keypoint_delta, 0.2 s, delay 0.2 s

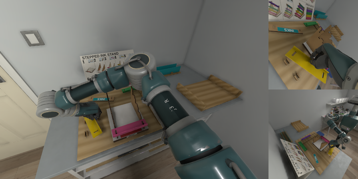R -213 452 316, 1 100 1, 71 -1 71, 0, tips 14 42 124, 22 56 125, 1 53 124, -10 41 58, -20 38 54. Base. Head -21 40. Camera 560, 0 64 77, 100 0 0

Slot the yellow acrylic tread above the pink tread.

R525464475511500492490501503t506532482i498482492m504487492r500500499l501501500 B500500500 E500500
